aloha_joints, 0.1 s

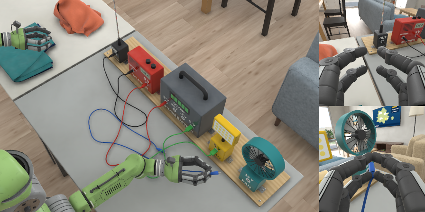R joints 12 -26 60 57 71 50 -7, 570 -478 150, 57 -82 8, -82 -57 -5, 0, tips 18 -4 147, 18 5 148, -18 10 147, -18 -7 146. L joints 47 -9 88 18 101 -95 39, 597 411 194, 83 -48 -28, -50 -87 0, 15, tips 18 16 147, 18 -16 147, -18 -16 146, -18 16 147. Torso joints 604. Base. Camera 56 -708 1331, 43 38 -82, 66 -75 0
[0.827, -0.163, 1.533, 0.317, 1.762, -1.665, 0.682, 0.12, 0.018, 0.016, 0.147, 0.018, -0.016, 0.147, -0.018, -0.016, 0.146, -0.018, 0.016, 0.147, 0.213, -0.459, 1.048, 1.001, 1.238, 0.880, -0.120, 0.00, 0.018, -0.004, 0.147, 0.018, 0.005, 0.148, -0.018, 0.010, 0.147, -0.018, -0.007, 0.146, 0.604, 0.000, 0.000, 0.000]

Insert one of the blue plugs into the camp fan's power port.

[0.827, -0.164, 1.533, 0.318, 1.762, -1.664, 0.681, 0.12, 0.018, 0.016, 0.147, 0.018, -0.016, 0.146, -0.018, -0.016, 0.146, -0.018, 0.016, 0.147, 0.426, -0.446, 1.023, 0.999, 1.316, 0.436, 0.044, 0.00, 0.018, 0.019, 0.133, 0.018, -0.029, 0.125, -0.018, -0.025, 0.126, -0.018, 0.026, 0.126, 0.604, 0.000, 0.000, 0.000]
